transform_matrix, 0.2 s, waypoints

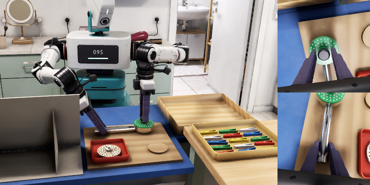R 595 50 34, -9 52 -85, 99 17 0, 25. L 566 214 73, 0 0 -100, 98 18 0, 38. Base. Camera 1777 137 634, -93 4 -35, 4 100 2
right matrix: -0.146 0.985 -0.088 0.595 0.835 0.170 0.523 0.050 0.530 0.002 -0.848 0.034; gripper: 0.025
left matrix: -0.178 0.984 0.000 0.566 0.984 0.178 0.001 0.214 0.001 0.000 -1.000 0.073; gripper: 0.038
base: 0.000 0.000 0.000

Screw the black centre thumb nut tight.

right matrix: -0.146 0.985 -0.089 0.596 0.837 0.170 0.521 0.050 0.528 0.002 -0.849 0.033; gripper: 0.000
left matrix: -0.255 0.967 0.000 0.567 0.967 0.255 0.001 0.214 0.001 0.000 -1.000 0.073; gripper: 0.000
